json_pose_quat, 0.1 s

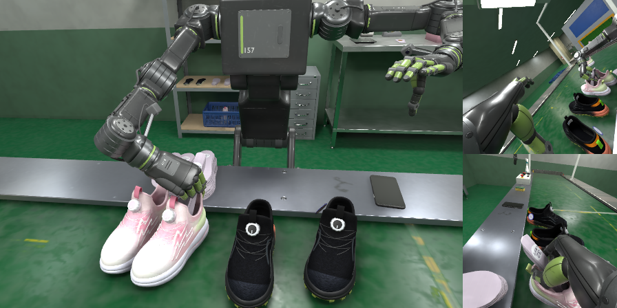R 549 -137 102, -48 16 -86, 33 94 -1, 4, tips 17 32 123, 16 57 125, 7 45 62, -11 43 55, -22 42 51. L 470 307 295, 45 -44 -77, -54 56 -63, 96, tips 15 36 106, 21 -130 107, 4 -130 108, -13 -131 104, -31 -124 84. Camera 1147 40 513, -88 -13 -46, -13 99 -3
{"right": {"position": [0.549, -0.137, 0.102], "rotation": [0.257, -0.165, -0.951, -0.041], "gripper": 0.004, "thumb": [0.017, 0.032, 0.123], "index": [0.016, 0.057, 0.125], "middle": [0.007, 0.045, 0.062], "ring": [-0.011, 0.043, 0.055], "little": [-0.022, 0.042, 0.051]}, "left": {"position": [0.470, 0.307, 0.295], "rotation": [0.132, -0.356, 0.872, -0.309], "gripper": 0.096, "thumb": [0.015, 0.036, 0.106], "index": [0.021, -0.130, 0.107], "middle": [0.004, -0.130, 0.108], "ring": [-0.013, -0.131, 0.104], "little": [-0.031, -0.124, 0.084]}}

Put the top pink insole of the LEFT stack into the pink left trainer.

{"right": {"rotation": [0.256, -0.165, -0.952, -0.040], "gripper": 0.001, "thumb": [0.018, 0.047, 0.119], "index": [0.018, 0.043, 0.119], "middle": [0.007, 0.045, 0.063], "ring": [-0.011, 0.044, 0.055]}, "left": {"little": [-0.031, -0.126, 0.084]}}
